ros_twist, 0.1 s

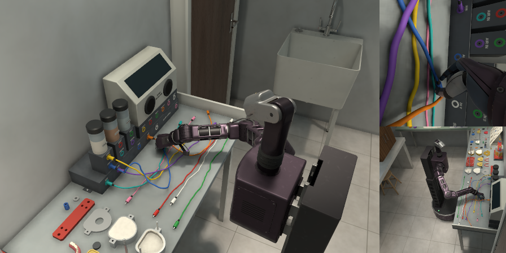R 602 -255 13, 43 -46 -78, 73 68 0, 10, tips 11 23 104, 13 55 105, 5 36 62, -9 34 55, -18 33 50. Base. Camera -82 630 1012, 41 -67 -62, -85 -52 0

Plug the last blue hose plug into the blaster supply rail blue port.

twist: {linear: {x: 0.005, y: 0.003, z: -0.003}, angular: {x: 0.00, y: 0.00, z: 0.00}}
gripper: {position: 0.010}
thumb: {thumb_x: 0.000, thumb_y: 0.000, thumb_z: 0.000}
index: {index_x: 0.000, index_y: 0.000, index_z: 0.000}
middle: {middle_x: 0.000, middle_y: 0.000, middle_z: 0.000}
ring: {ring_x: 0.000, ring_y: 0.000, ring_z: 0.000}
little: {little_x: 0.000, little_y: 0.000, little_z: 0.000}
cmd_vel: {linear: {x: 0.000, y: 0.000}, angular: {z: 0.00}}
